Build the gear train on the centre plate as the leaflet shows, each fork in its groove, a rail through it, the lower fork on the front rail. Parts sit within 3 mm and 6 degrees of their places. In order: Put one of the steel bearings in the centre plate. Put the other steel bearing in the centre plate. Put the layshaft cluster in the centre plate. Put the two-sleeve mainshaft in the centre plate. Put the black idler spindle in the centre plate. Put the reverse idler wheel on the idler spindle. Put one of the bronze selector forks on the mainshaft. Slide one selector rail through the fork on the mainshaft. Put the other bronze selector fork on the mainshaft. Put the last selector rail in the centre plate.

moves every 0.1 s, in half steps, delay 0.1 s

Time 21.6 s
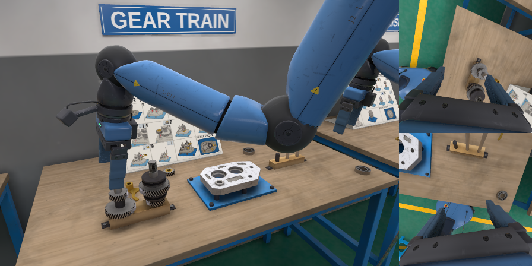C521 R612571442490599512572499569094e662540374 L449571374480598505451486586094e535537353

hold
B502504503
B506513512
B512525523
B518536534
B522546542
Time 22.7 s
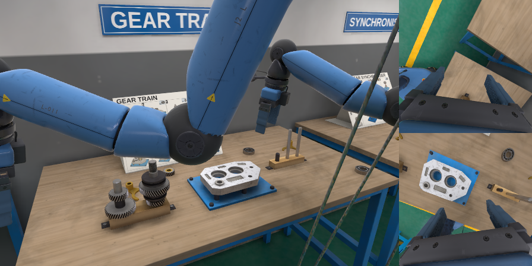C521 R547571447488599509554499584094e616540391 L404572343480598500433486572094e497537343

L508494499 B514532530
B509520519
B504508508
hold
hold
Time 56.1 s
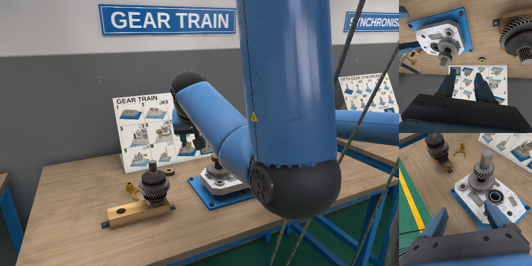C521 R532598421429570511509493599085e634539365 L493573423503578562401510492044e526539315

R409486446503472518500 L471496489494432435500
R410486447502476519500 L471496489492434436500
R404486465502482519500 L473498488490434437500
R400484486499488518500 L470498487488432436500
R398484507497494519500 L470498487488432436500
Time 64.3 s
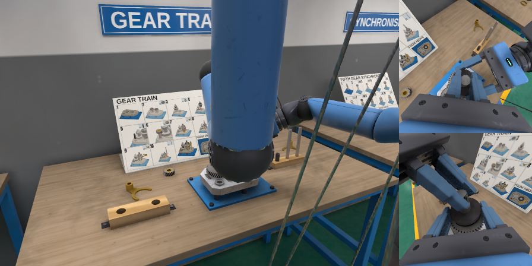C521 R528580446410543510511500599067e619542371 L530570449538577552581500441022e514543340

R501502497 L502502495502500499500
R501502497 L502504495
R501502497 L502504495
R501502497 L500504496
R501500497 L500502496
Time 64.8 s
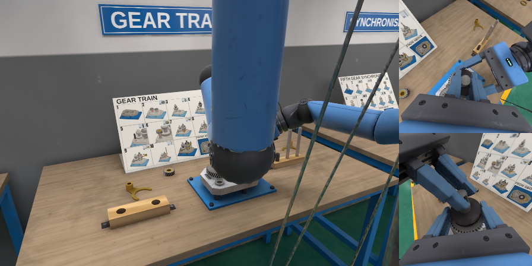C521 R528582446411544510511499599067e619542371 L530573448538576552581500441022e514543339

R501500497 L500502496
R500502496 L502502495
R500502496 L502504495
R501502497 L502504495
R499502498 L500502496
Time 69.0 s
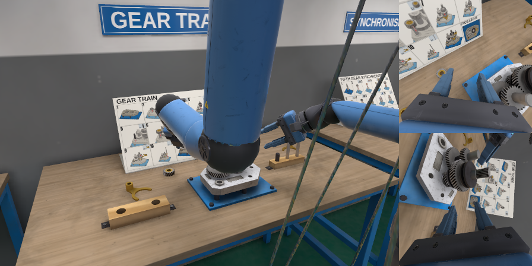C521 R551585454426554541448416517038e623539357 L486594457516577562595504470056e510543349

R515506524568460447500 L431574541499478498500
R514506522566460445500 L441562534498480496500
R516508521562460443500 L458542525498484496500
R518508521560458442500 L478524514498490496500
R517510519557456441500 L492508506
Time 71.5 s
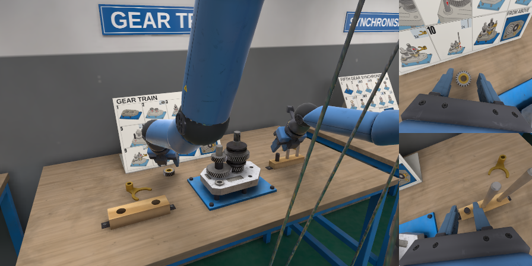C521 R574605480487577563598500520035e618543373 L469613468507577563599500489056e500538365

R500498500500502500500
hold
hold
hold
hold
L500500500
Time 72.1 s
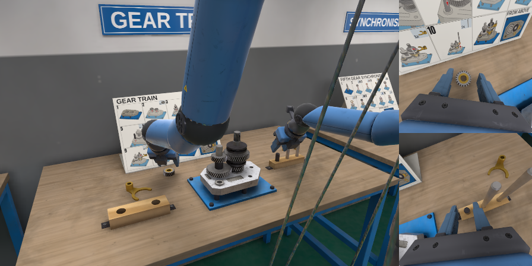C521 R574605479487576563598500520035e618543373 L469613468507577563599500489056e500538365

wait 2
R500510504 L500500500
R499520507
R499526509
R499530509500500500465
R499528507 L500500500
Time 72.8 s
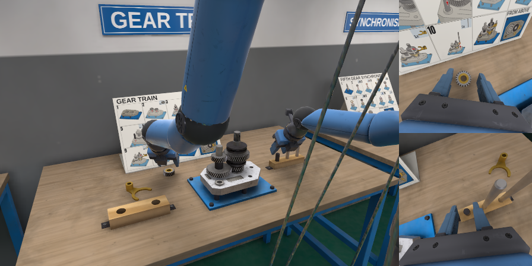C521 R574609481487576563598500520035e617543375 L469613468507577563599500489056e500538365

R498522505
R499512503
hold
hold
hold
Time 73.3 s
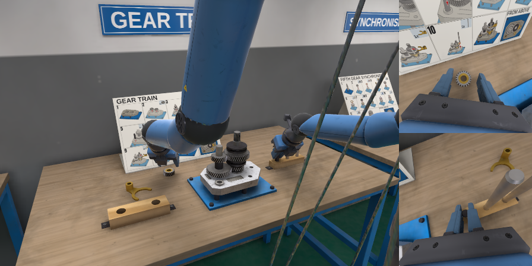C521 R574613482487576563598500520015e615543378 L469613468507577563599500489056e500538365

hold
R502488499 L499508503
R502470499 L500516504
R500452500 L499524507502500499500
R498440494 L499528507502500499460
R493428479500498500500 L499524507501500502460
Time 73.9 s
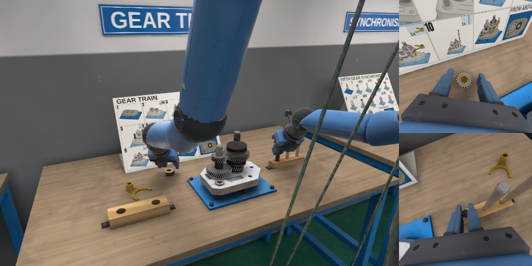C521 R574608482487577563598500520015e616543376 L469617469508577564599500489056e499537368

R487422460500496500500 L502518504501500502460
R481434436500496500500 L501508502
R476452419500494500500
R471470408500490500500
R468482405500488500500
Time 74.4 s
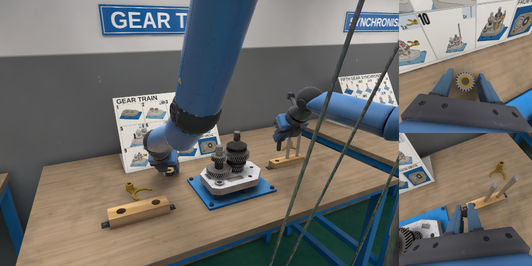C521 R570590469485577563597500523015e624541366 L469621470507576564599501489056e497535372

R460486406501484502500 L502500499500500500460
R450490410501480502500 L500500500500500500462
R438490416498476501500
R426488425498476501500
R415490439500476500500
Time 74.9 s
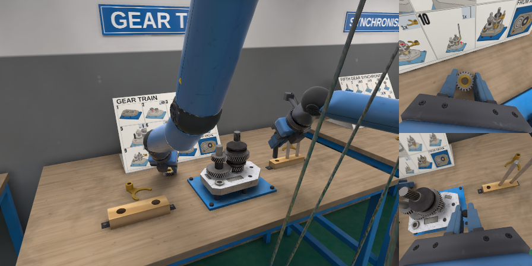C521 R557585444475576560592500539015e639538365 L469621470507576564599501489038e497535372

R405490452500478500500
R399490463498482501500
R397492473498486501500
R397502479500490500500
R402514479500492500500
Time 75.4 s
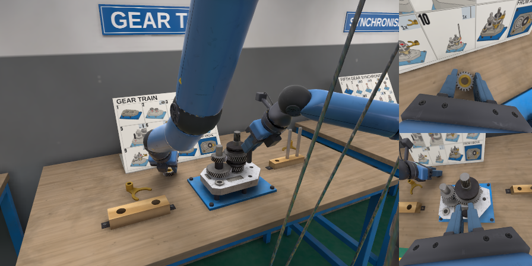C521 R532583431465576554584500554015e629542377 L469621470507576564599501489038e497535372

R417534484
R435552486499496503500
R464552492
R488538497
R499520498
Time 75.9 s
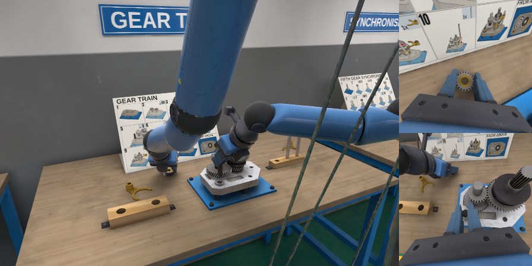C521 R512593427462576553582500558015e612543382 L469621470507576564599501489038e497535372

hold
hold
hold
R501500502
R501502502
R500506500501500497500
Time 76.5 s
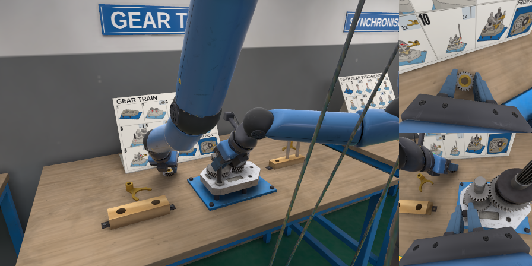C521 R511596427462576553581500558015e612543382 L469621470507576564599501489038e497535372

R500508500
R500508500
R500508500
R502510499
R502512499
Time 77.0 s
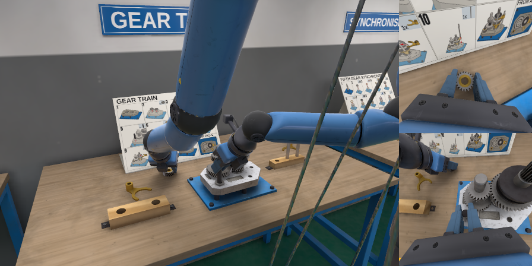C521 R511598427463576553581499558015e611543382 L469621470507576564599501489038e497535372

R501512502
R499508503
R500508500
R500510500
R501510502
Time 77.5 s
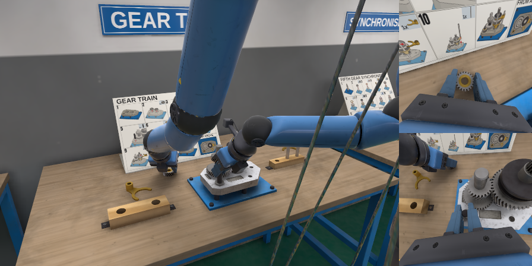C521 R512601427463576553581499558015e611543382 L469621470507576564599501489038e497535372

R501508502
R501510502
R500510500
R500508500
hold
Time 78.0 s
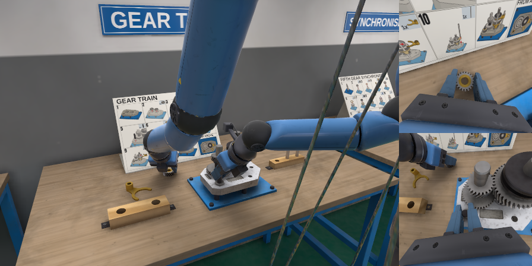C521 R512603427463576553581499558015e611543382 L469621470507576564599501489038e497535372

R501504502
hold
hold
R500500500
hold
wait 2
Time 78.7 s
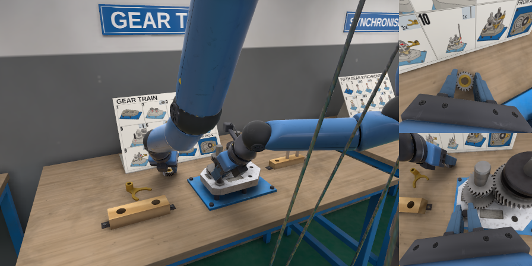C521 R512603427463576553581499558015e611543382 L469621470507576564599501489038e497535372

hold
hold
hold
hold
R500500500500500500513
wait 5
R501496497 L502496499
R507486491 L501484497
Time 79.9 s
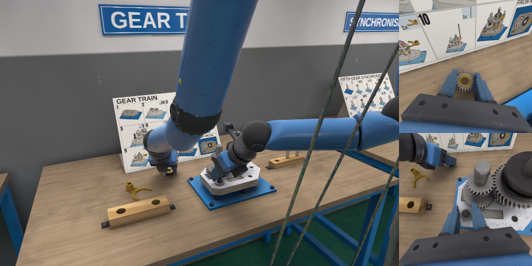C521 R512604427463576553581499558028e611543382 L469621470507576564599501489038e497535372

R515474480 L501466491500498500500
R522458471499502503500 L504448468500494500500
R532444464496506506500 L507440440500492500500
R546430471488518512500 L509444420502488499500
R560422487479536518516 L511454410502486499500
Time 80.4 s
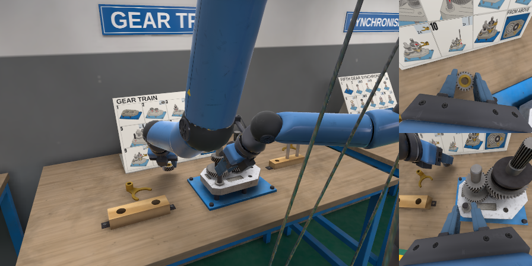C521 R516594421462576552583502556028e618543381 L469611463505577564600500492038e503540359

R568430516471558523500 L519462407500488500500
R572444545466576528500 L524466409500488500500
R569460564466586528500 L539466420
R565472574470590526500 L559464429
R561480580472592527500 L577464447500506500500
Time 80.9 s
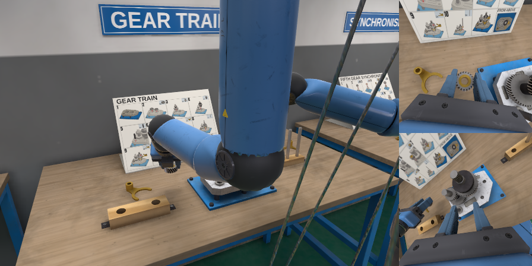C521 R535577427473583549595531499043e627542378 L476600438498576564600500503038e518543333

R559486581475592528500 L591466463500514500500
R556486585477594527500 L598468480502520499500
R557488587479594527500 L603474491502522499500
R556488589481594526500 L600490494499524498500
R556488589482596525500 L589506494499524498500
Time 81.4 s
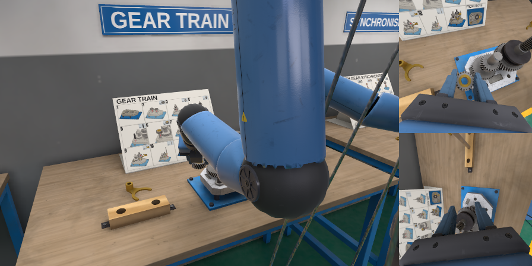C521 R551573450492590543547542422044e617543379 L500591429505576564600501491038e522540315

R558488588484596524500 L558520497502516499500
R559486590486594523500 L528528499502508499500
R559486592486594523500 L511520500
R559486590488592523500
R559484590489588520500
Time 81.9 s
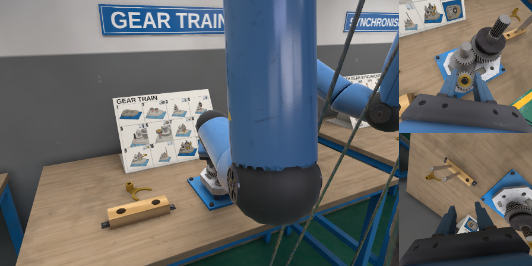C521 R567570474503595530458528414044e606542394 L514595428513576564598501479038e519539312

R559484590488586518500
R556486589487586516500
R555486587488584514500
R556488589488580514500
R556492589488578514500
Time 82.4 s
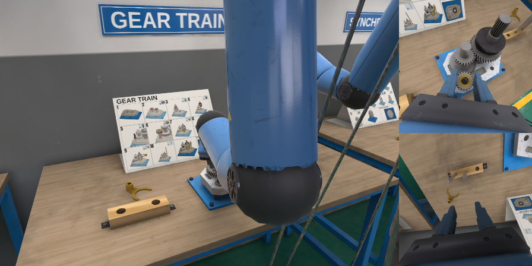C521 R583566499505599514404509474044e602535419 L514595428513576563598501479038e519539312

R558498588489578509500
R557506587491572508500
R555518583494558507500
R553526577495544504500
R539528555496526502500
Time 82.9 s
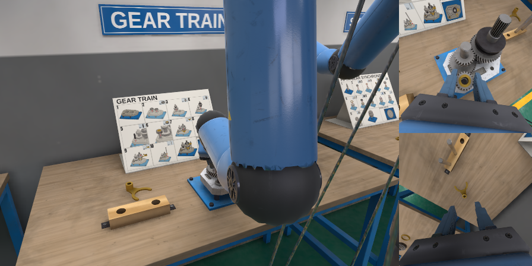C521 R598567523501600501409500541044e607519444 L514595428513576563598501479038e519539312

R523524534500512500500
R511514515
hold
hold
hold
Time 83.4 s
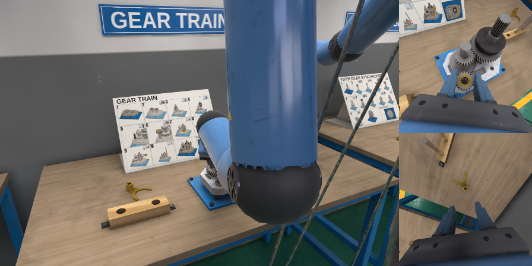C521 R605572532500600499415500553044e609509453 L514595428513576563598501479038e519539312

hold
L500500500499500498500
L501504497
L501506497
L499508498
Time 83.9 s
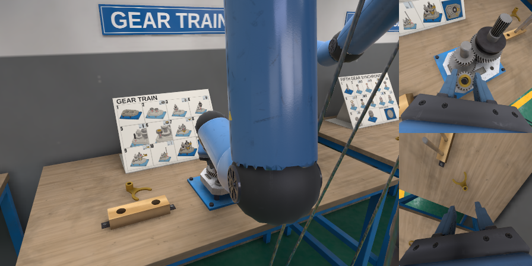C521 R605572532500600500415500553044e609509452 L514596428514576563598500479038e519539312

L500508500
L500508500
L500508500
L500510500
L500510500
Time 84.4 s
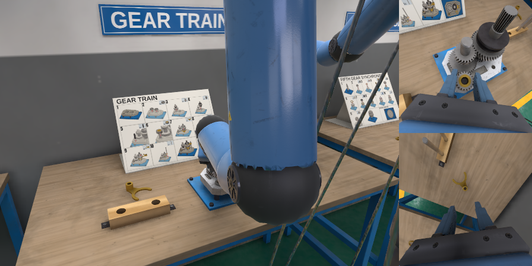C521 R605572532500600500415500553044e609510452 L514598427514576563598500479038e519539313

L499508498
L499508498
L502510499
L502508499
L500508500
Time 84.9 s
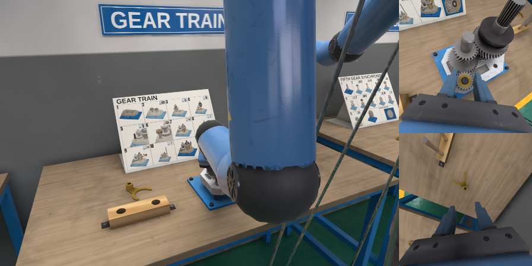C521 R605572532500600500415500553044e609510452 L514601427514576563598500479038e519539313

L500510500
L500510500
L499508498
L499506498
L502504499
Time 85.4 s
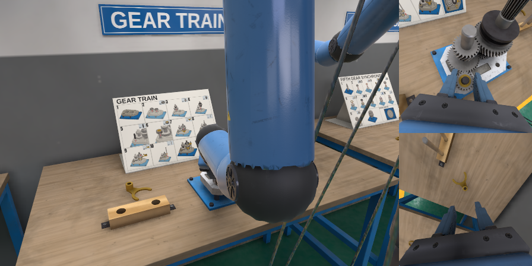C521 R605572532500600500415500553044e609510452 L514604427514576563598500479038e519540314

L502502499
hold
hold
L499502498500500500512
hold
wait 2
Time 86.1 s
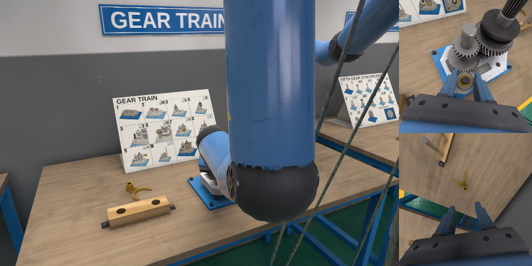C521 R605572532500600500415500553044e609510452 L514604427514576564598500479039e519540314

hold
hold
L500490500
L500474500
L488454503501508513500
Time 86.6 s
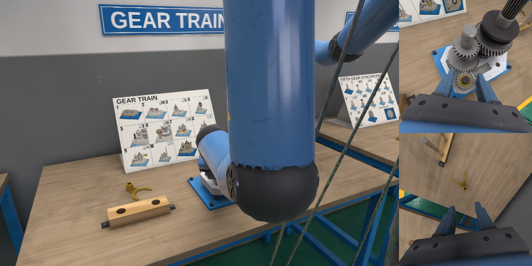C521 R605572532500600500415500553044e609510452 L514603427514576563598500479050e519540314

L466434508504520535500
L445432513502532556494
L427444516497540573500
L412454518489544581500
L404458520481544582500
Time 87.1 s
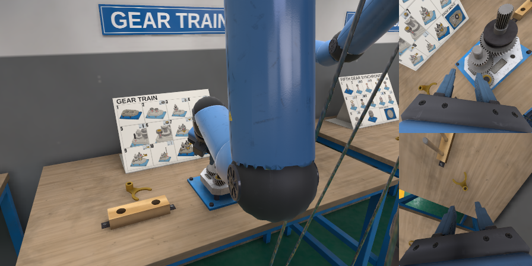C521 R605572532500600500415500553044e609510452 L500587430494578562578543454044e519540315

L399460519471542580500
L395460519462540573500
L394460517455536563500
L396458517451534554500
L396460517447532545500
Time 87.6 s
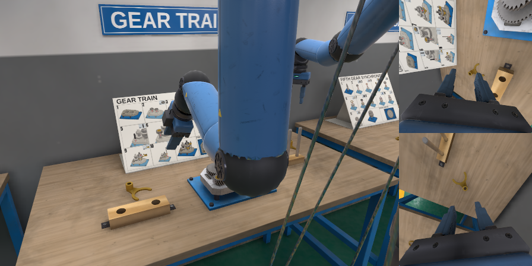C521 R605572532500600500415500553044e609510452 L472576435461581544516553417044e517543331

L396462517444530537500
L396470517445528528500
L399484518448526520500
L415498515460518513500
L441508510478508505500
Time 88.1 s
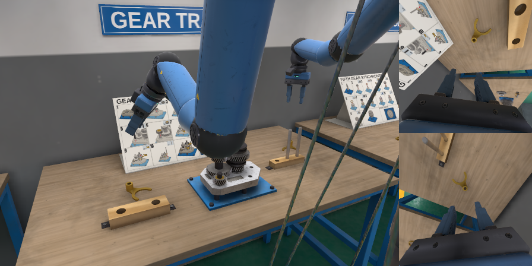C521 R605572532500600500415500553044e609510452 L444569440446583516480507402044e507541357

L467510505492502501500
L487504501
L499500498
hold
hold
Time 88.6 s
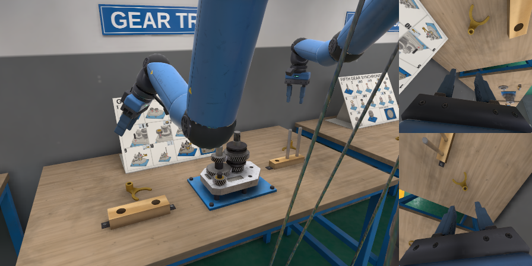C521 R605572532500600500415500553044e609510452 L438570441446583512478500402044e503539363

R500502500 L500504500
R500512500e499512498 L500512500e500512500
R499524498e499526498 L500522500e500524500
R499534498e499536498 L500532500e500534500
R500542500e500538500 L500542500e500538500
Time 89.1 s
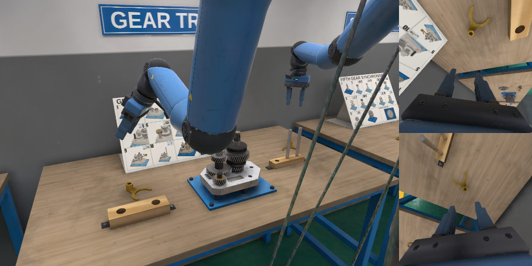C521 R605576532500600500415500553044e609512452 L438574441446583512479500402044e503542363

R500548500e500540500 L500550500e502540499
R500546500e500540500 L500548500e502540499
R500542500e500540500 L500542500e500540500
R500538500e500540500 L499538498e500540500
R500536500e500540500 L499536498e500540500
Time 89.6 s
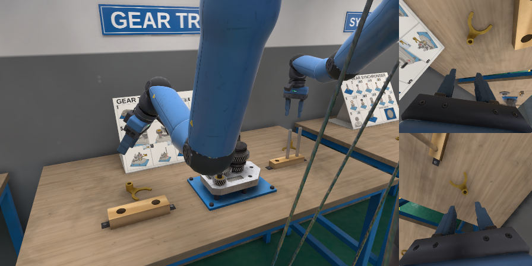C521 R605589532500600500415500553044e609523452 L438587441446583512479500402044e503553363

R500536500e500542500 L500538500e500540500
R500538500e500542500 L500540500e500540500
R500540500e500542500 L500540500e500540500
R500540500e500542500 L500538500e500540500
R500540500e500542500 L502540499e500540500
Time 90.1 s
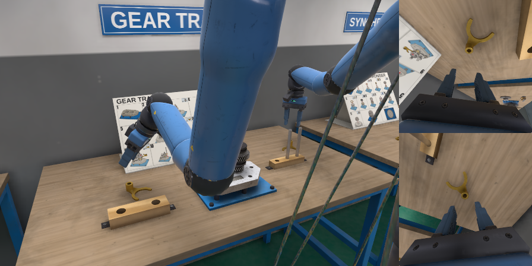C521 R605600532500600500415500553044e609535452 L438598441446583512479500402044e503564363

R500540500e500542500 L502540499e500540500
R502542499e500542500 L500542500e500540500
R500540500e499542498 L500538500e500540500
R500536500e499542498 L499536498e500540500
R500530500e499542498 L499530498e499540503
